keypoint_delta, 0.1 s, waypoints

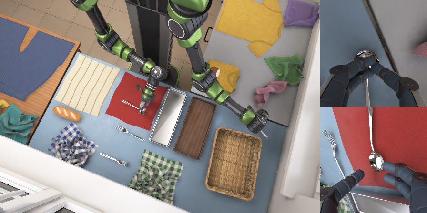R -86 1201 288, -24 88 -40, 46 47 76, 31, tips 0 -25 145, 12 24 146, -12 24 146. L 572 1231 220, 12 99 10, 78 -15 61, 0, tips 0 4 145, 12 -5 146, -12 -5 146. Base. Camera 1268, 1 97 23, 100 -1 0

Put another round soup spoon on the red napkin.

R499492499503503504499499497t500500500i500499500m500499500 L501500501498500498498500498t500498499i500502499m500502499 B500500500
